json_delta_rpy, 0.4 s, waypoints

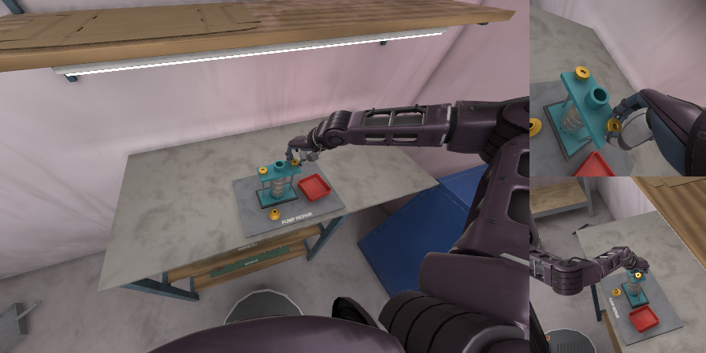R 511 -159 1091, -1 -1 -100, 82 57 -1, 19, tips 14 23 104, 21 54 106, 5 55 105, -8 35 48, -18 34 43. Base. Head -7 52. Camera 126 -10 1518, 62 -8 -78, -12 -99 0

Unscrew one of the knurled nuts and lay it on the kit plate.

{"arm": {"position": {"x": 1.3, "y": -2.4, "z": 0.7}, "rotation": {"roll": 0.4, "pitch": -0.3, "yaw": 31.5}, "grip": 0.05, "thumb": {"thumb_x": -3.1, "thumb_y": 14.1, "thumb_z": -4.1}, "index": {"index_x": -2.0, "index_y": -8.3, "index_z": -2.5}, "middle": {"middle_x": -0.1, "middle_y": -8.4, "middle_z": -3.0}, "ring": {"ring_x": -0.5, "ring_y": 0.6, "ring_z": -0.7}, "little": {"little_x": 0.1, "little_y": 0.6, "little_z": -0.6}}, "base": {"forward": 0.0, "left": -0.1, "turn_left": 0.0}}
